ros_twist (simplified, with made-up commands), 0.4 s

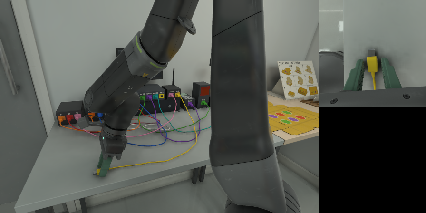R 365 273 817, -3 34 -94, 99 11 0, 28. Base. Camera -59 242 1195, 87 -31 -39, -32 -95 3

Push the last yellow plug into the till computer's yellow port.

twist: {linear: {x: 0.000, y: -0.002, z: -0.003}, angular: {x: 0.00, y: 0.00, z: 0.00}}
gripper: {position: 0.000}
cmd_vel: {linear: {x: 0.000, y: 0.000}, angular: {z: 0.000}}
